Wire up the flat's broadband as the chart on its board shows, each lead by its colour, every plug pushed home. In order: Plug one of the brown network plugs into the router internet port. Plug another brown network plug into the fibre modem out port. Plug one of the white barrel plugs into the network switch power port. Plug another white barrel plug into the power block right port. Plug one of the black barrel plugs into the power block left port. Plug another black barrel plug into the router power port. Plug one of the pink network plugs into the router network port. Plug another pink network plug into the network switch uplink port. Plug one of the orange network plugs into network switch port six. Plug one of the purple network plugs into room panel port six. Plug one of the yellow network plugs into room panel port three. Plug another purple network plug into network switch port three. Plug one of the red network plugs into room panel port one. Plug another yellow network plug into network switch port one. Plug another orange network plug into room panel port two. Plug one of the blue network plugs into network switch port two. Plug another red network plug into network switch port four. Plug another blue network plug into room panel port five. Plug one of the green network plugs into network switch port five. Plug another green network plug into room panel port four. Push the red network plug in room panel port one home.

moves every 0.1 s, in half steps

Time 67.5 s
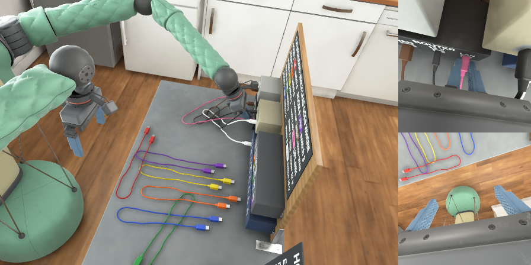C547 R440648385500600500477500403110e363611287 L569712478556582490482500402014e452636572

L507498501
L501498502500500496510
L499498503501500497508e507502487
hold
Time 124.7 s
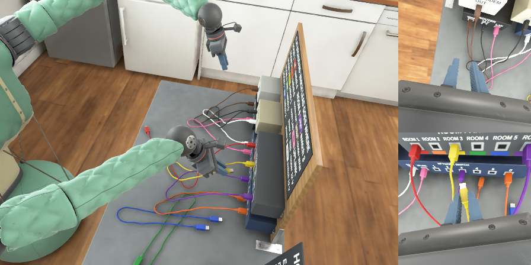C547 R536693399568573510514500401014e403636311 L540672511539592493483499402022e428622604

R517418534500518500500
R531450561500518500500
R545482573500518500500
R555520563500518500500
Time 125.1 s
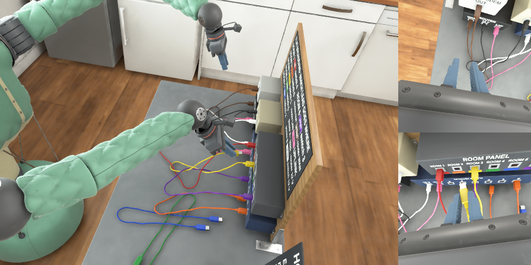C547 R543686411568574501501500400014e411630323 L540672511538592493483499402022e428622604

R558544539499518498500
R543570515499518498500
R524580507501518497500
R514578526502516499500
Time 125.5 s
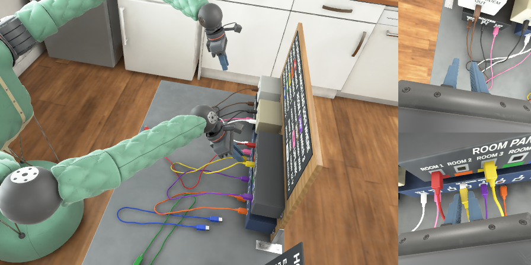C547 R552701415568573492488501401014e420637335 L540672511538592493483500402022e428621604

R512564551500514500500
R510552552
R508540532499504498500
R504524511
